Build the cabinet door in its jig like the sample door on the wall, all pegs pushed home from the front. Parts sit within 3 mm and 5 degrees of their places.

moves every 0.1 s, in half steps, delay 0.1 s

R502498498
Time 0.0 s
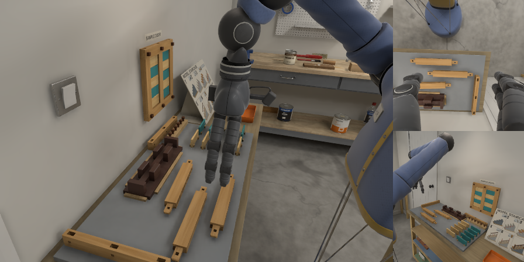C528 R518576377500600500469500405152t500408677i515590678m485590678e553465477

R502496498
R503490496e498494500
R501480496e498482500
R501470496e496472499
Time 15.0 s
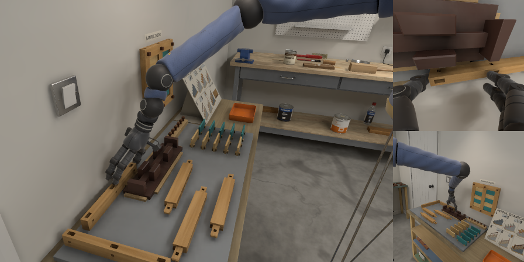C528 R438639442460591490469477408120t500428677i515572678m485569678e548508510

Rt500506501i500492501
Ri500491501
hold
Ri500490501
Rt500507501
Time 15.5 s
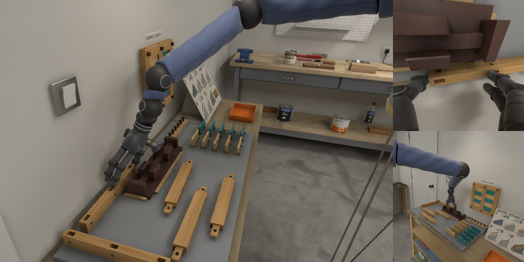C528 R438639441460591490469477408120t500428677i515572678m485569678e548508509

Ri500489501
R502498500t500507500
Ri500488501
Ri500487501
Rt500507501i500486501
hold
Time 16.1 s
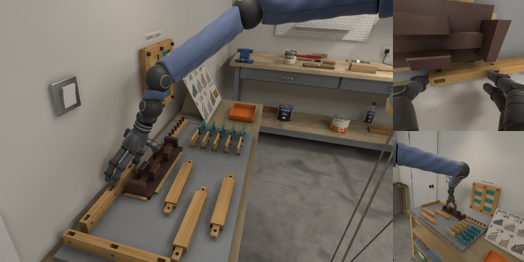C528 R438639441460591490469476408120t500429676i515573677m485569678e548508509

R502496498i500485501
R502490500
R504478503t500504501i500493501m500495500
R509460504t500502501i500497501m500489500
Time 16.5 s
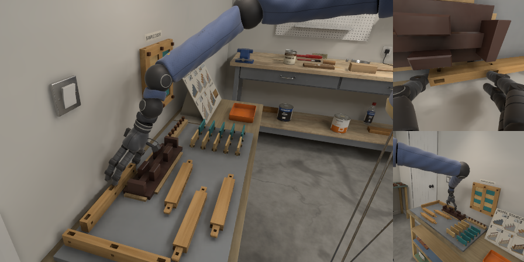C528 R438638441460591490469477408116t500429676i515568678m485569678e548508509

R515444499500504500500t500498500i500506500m500489500
R520436490498510498500m500489500e505472513
R529438479495518495500m500488500e502472509
R531442470493528492500t500499500m500488500e498476502
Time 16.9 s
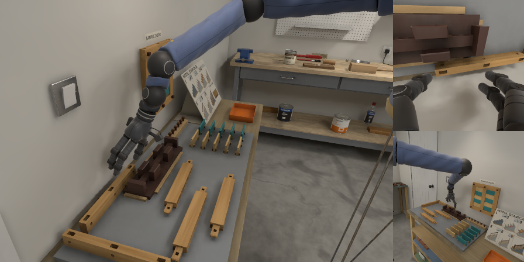C528 R442627441460591491464476410111t500429677i515569678m485556678e550502513

R532446466491534492500m500488500
R530454465491536492500m500488500
R525460468489536492500m500488500
R519468467489536492500m500488500
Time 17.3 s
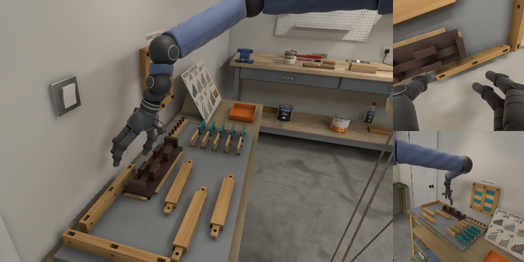C528 R448616434463593494442472424105t500428677i515570678m485541678e550498514

R517474469491536492500t500504500i500499500m500492500
R512478470493536494500t500519500i500490501m500494498e484500478
R508484471493534494500t500511500i500495500m500496500
R506490473491536494500t500514499i500489499m500496500
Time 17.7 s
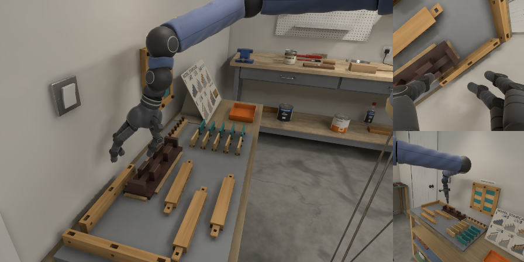C528 R451611428466594497422470444086t500439677i515565679m485531677e547499510

R501498474491536494500t500510500i500490500
R495504474493536494500t500510500i500489500
R492510478495536495500t500512500i500488500
R488514477493536496500t500512500i500488500e481522463
